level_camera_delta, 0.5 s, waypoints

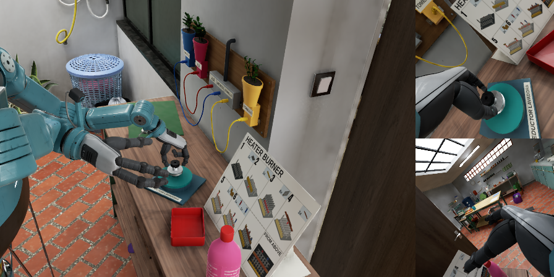R -85 428 586, 90 25 36, 36 3 -93, 96, tips 15 -12 123, 21 106 124, 4 106 125. L -76 777 1036, 0 100 1, -99 0 -14, 28, tips 15 -17 125, 15 -76 126, 6 -43 73. Base. Camera 877, 3 54 84, 100 -5 0

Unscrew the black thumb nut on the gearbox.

R500500500 L500499500499622500499t500500500i500500500m500500501
